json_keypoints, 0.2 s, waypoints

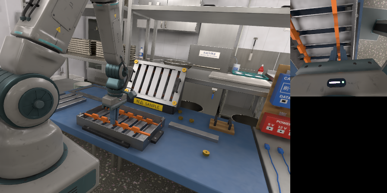R 399 58 875, 1 0 -100, -99 -17 -1, 9. Base. Camera -63 -400 1221, 79 53 -32, 58 -81 11
{"arm": {"points": [398.4, 57.3, 994.9, 413.8, 60.2, 875.0, 384.8, 55.3, 874.8]}, "base": [0.0, 0.0, 0.000]}

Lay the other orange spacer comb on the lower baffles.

{"arm": {"points": [397.2, 56.9, 994.8, 407.9, 58.9, 874.9, 388.1, 55.8, 874.7]}}
